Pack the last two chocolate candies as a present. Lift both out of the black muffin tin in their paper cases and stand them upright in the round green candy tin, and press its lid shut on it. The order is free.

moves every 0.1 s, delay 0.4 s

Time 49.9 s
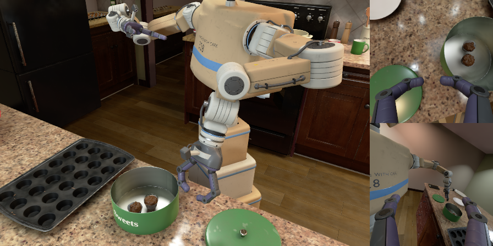C530 R467564531567507427431471434126t500426646i500574647e447584627 L510630385472592473430500571026t500523629i500480629e579551409

L537517485499494501500i500497501
L524517491499496500500
L511514496499497500500
L504507499
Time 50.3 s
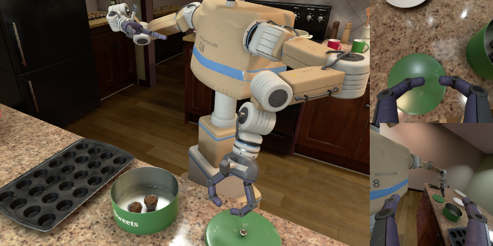C530 R467564531567507427431471434126t500426646i500574647e447584627 L529633376473591468422499563026t500522630i500480630e597559413

hold
hold
L500498502
hold
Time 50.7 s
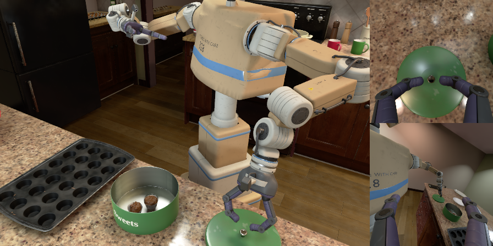C530 R467564531567507427431471434126t500426646i500574647e447584627 L538641372475591466419499558028t500523630i500478630e604562416

hold
hold
L499499502
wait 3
L502503501
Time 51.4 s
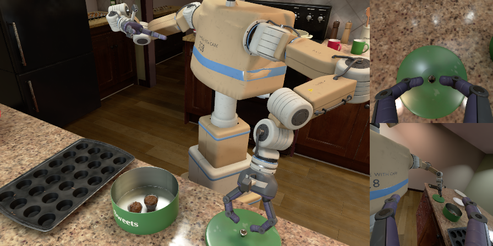C530 R467564531567507427431471434126t500426646i500574647e447584627 L538641372475590466419499558028t500523630i500478630e604562416

L502509501
L502514502
L502516502
L501513502499500500500
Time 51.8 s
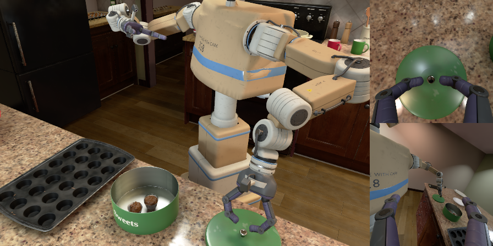C530 R467564531567507427431471434126t500426646i500574647e447584627 L538641372475590466419499558028t500523630i500478630e604562416

L501508502
L500503501
L501500501
hold
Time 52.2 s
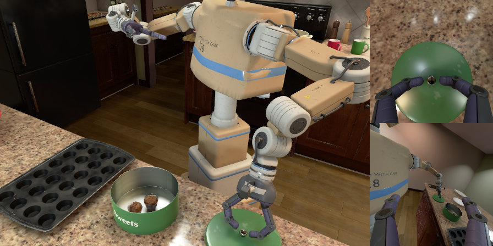C530 R467564531567507427431471434126t500426646i500574647e447584627 L538647372475591466419500558028t500523630i500478630e603562415

Lt500494501i500504501
hold
Li500505500
Li500505500
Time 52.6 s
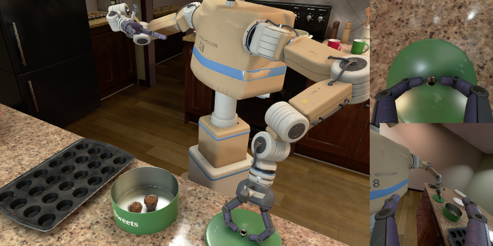C530 R467564531567507427431470434126t500426646i500574647e447584627 L538650372475590465419500558028t500523630i500478630e602562415

Lt500498500i500505500
Li500505500
Lt500502500i500501500
Lt500497497i500508496
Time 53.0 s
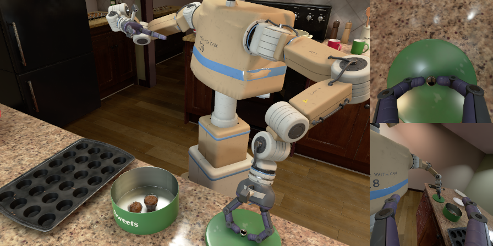C530 R467564531567507427431471434126t500426646i500574647e447584627 L538649372475590465419500558020t500517630i500481630e602562415

Lt500492494i500515491
Lt500487493i500520488
Lt500490495i500516491
Lt500493497i500511495
Lt500496499i500508497
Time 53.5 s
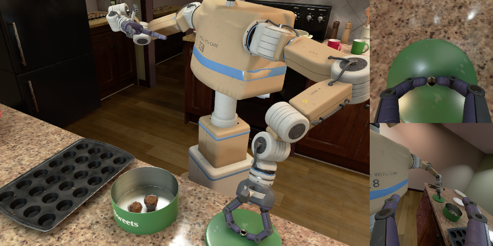C530 R467564531567507427431471434126t500426646i500574647e447584627 L538650372475590465419500558016t500517629i500485630e602562415

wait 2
L500491501t500495498
L500481501
L496468503500502500500
L490460506500503500500t500494497i500510495
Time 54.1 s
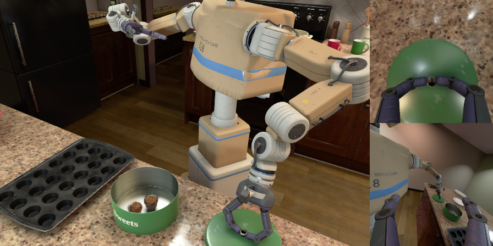C530 R467564531567507427431471434126t500426646i500574647e447584627 L538650372475590465419500558014t500516629i500486629e602562415

L478459511501504499500t500493497i500512494
L466463515501506499500t500491496i500514493
L457470517501507498500t500490495i500516491
L453476519501508498500t500489494i500518490
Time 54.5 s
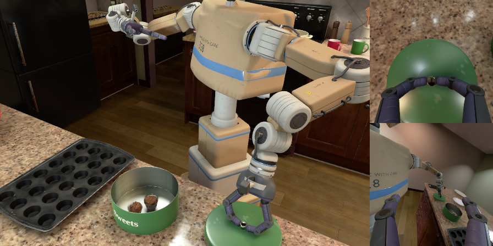C530 R467564531567507427431471434126t500426646i500574647e447584627 L537641373474590466420500560014t500516629i500485630e604562416

L452482520501508499500t500488493i500519488
L452486521501508499500
L451489522501508499500t500487493i500520488
L450492522501508499500
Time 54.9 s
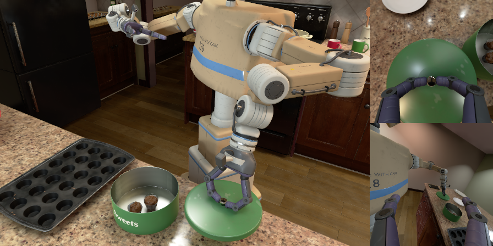C530 R467564531567507427431471434126t500426646i500574647e447584627 L522628378473591469425500566013t500516629i500486630e595557412

L450495522501507499500
L452497520501507500500
L454500520501507500500
L459503518501506500500
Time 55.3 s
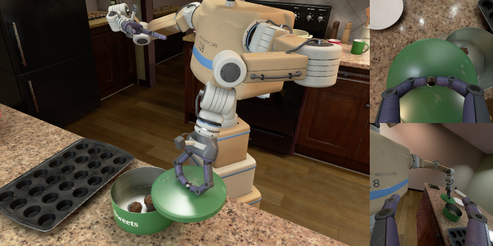C530 R467564531567507427431470434126t500426646i500574647e447584627 L501623386471592474433501575013t500515629i500486630e576551409

L470505513
L481506509500502500500
L493504505
L499500502
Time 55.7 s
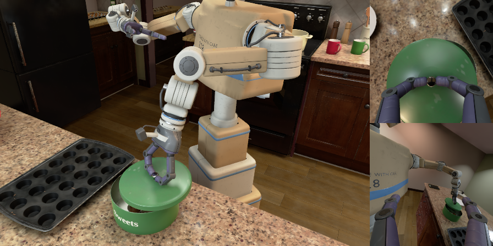C530 R467564531567507427431471434126t500426646i500574647e447584627 L481623394470593478441500581013t500515629i500486630e556548411

hold
hold
hold
hold
